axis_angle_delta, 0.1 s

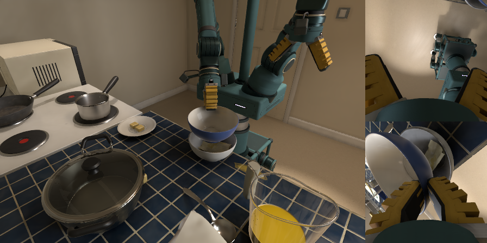R 526 173 140, 41 41 -81, -57 -57 -58, 3. L 416 365 288, 0 0 -100, 0 -100 0, 85. Camera 1022 540 456, -61 -61 -51, -70 72 -2

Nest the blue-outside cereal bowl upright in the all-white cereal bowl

right position: 0.0 0.0 -2.2; rotation: 0.69 -0.73 -0.03 0.3; gripper: 0.0
left position: 0.0 0.0 0.0; gripper: 8.5
